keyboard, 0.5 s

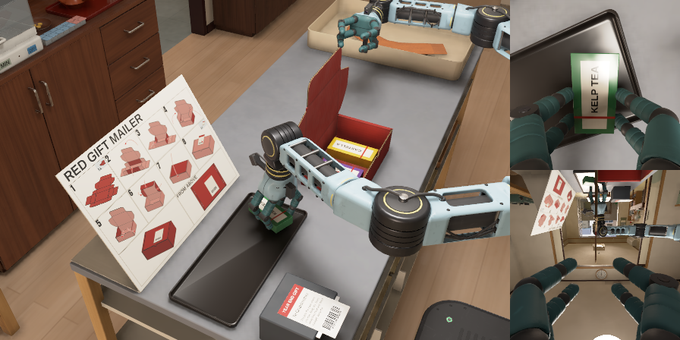R 249 658 1313, -48 0 -88, 88 0 -48, 42, tips 18 -29 131, 19 29 131, -19 29 131, -19 -29 131. L 35 883 898, -6 100 7, 77 0 64, 45, tips 19 30 130, 19 -31 131, -19 -31 131, -19 30 131. Base. Camera 1764, -1 64 77, 100 1 0

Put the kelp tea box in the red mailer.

L> d96 r66 w28 q10 x15
